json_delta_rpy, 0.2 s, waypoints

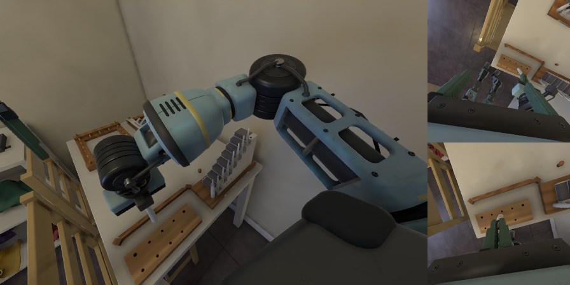R 449 21 233, 26 6 -96, 22 -98 0, 5. L 440 176 451, 0 0 -100, 47 -88 0, 110. Base. Head -29 38. Camera 174 -42 607, 69 -39 -62, -49 -87 0

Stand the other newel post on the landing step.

{"right": {"position": {"x": 10.4, "y": -44.6, "z": 26.0}, "rotation": {"roll": -0.4, "pitch": 0.2, "yaw": -2.0}, "grip": 0.00}, "left": {"position": {"x": -0.1, "y": -0.2, "z": 0.4}}, "base": {"forward": 0.0, "left": 0.1, "turn_left": 0.0}}
